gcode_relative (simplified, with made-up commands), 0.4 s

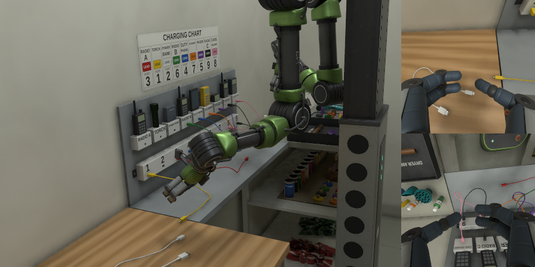R 334 -435 281, 23 0 -97, 1 100 0, 21, tips 0 -19 130, 12 19 130, -12 18 130. L 342 476 133, 66 11 -74, -2 -99 -16, 21, tips 0 20 130, 12 -19 131, -12 -19 131. Base. Camera -310 1416 646, 48 -83 -27, -87 -49 -6

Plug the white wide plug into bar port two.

T1 G91 G1 X0.0 Y0.0 Z0.0 A0.0 B0.0 C0.0 S21.1
T2 G91 G1 X-30.2 Y37.3 Z-28.8 A-10.7 B20.9 C20.2 S21.2
